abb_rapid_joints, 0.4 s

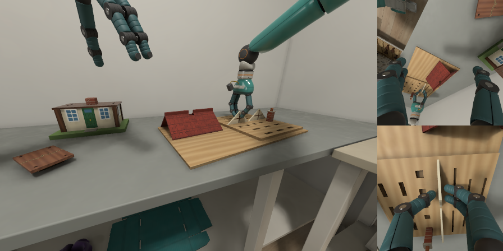R joints 61 117 -65 90 117 -61 8, 383 -623 61, 3 -1 -100, 94 -33 3, 16, tips 0 -17 145, 12 16 147, -12 16 147. L joints 142 29 -85 85 -65 72 95, 441 -160 238, 5 -25 -97, 99 17 0, 126, tips 0 75 145, 12 -74 147, -12 -74 147. Torso joints 379. Base. Head -46 18. Camera 160 -67 186, 66 -68 -31, -72 -70 0
T_ROB_R: MoveAbsJ [61.1,117.1,-65.4,89.5,116.6,-60.8,8.0], vmax, fine, tool0;
T_ROB_R: g_MoveTo 15.6;
T_ROB_R: Set_thumb [0.0,-16.8,145.3];
T_ROB_R: Set_index [11.5,15.8,146.7];
T_ROB_R: Set_middle [-11.5,15.9,146.6];
T_ROB_L: MoveAbsJ [141.8,29.0,-84.6,84.8,-65.0,72.3,94.5], vmax, fine, tool0;
T_ROB_L: g_MoveTo 126.1;
T_ROB_L: Set_thumb [0.0,75.1,145.4];
T_ROB_L: Set_index [11.5,-74.0,146.6];
T_ROB_L: Set_middle [-11.5,-74.0,146.6];
Set_torso [379.0];
Set_base [0.0,0.0,0.0];
Set_head [-45.8,18.0];

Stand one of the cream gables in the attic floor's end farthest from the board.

T_ROB_R: g_MoveTo 1.5;
T_ROB_R: Set_thumb [0.0,-9.8,145.3];
T_ROB_R: Set_index [11.5,7.6,146.8];
T_ROB_R: Set_middle [-11.5,7.7,146.6];
Set_base [0.2,0.1,0.0];
